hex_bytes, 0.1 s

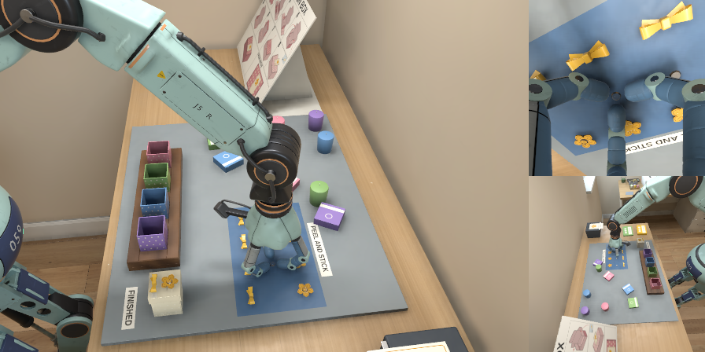R 20 665 517, 0 100 0, 72 0 69, 18, tips 0 -17 132, 14 9 132, -15 8 132. Base. Camera 673, 1 66 75, 100 -1 0

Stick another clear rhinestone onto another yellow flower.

800800800800800800EE38008208007E57EC80081A7F37FB800800800
